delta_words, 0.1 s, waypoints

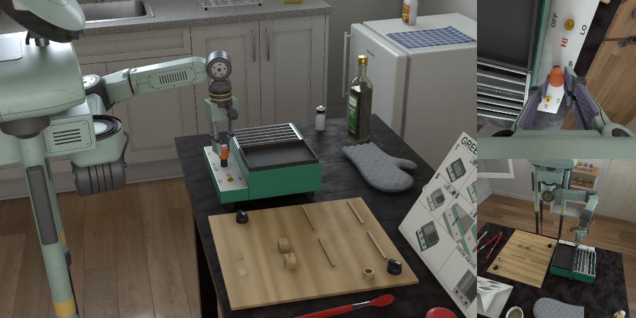R -73 806 1661, 0 100 0, -89 0 -45, 27. Base. Camera 939, -2 45 89, 100 4 0

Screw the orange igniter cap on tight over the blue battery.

R down 1 cw 41 close 26 B501499500
